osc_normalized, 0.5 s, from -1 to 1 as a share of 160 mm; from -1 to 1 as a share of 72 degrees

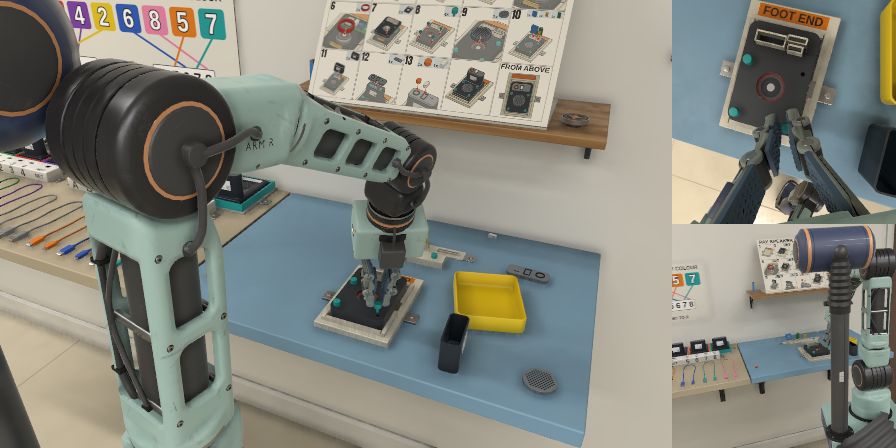R 430 78 76, 23 24 -94, 69 -72 -1, 10. Base. Camera -148 -317 578, 68 56 -48, 63 -77 -1

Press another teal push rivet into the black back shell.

[0.001, -0.005, -0.069, -0.003, 0.002, 0.000, 1.00, 0.000, 0.000, 0.000]
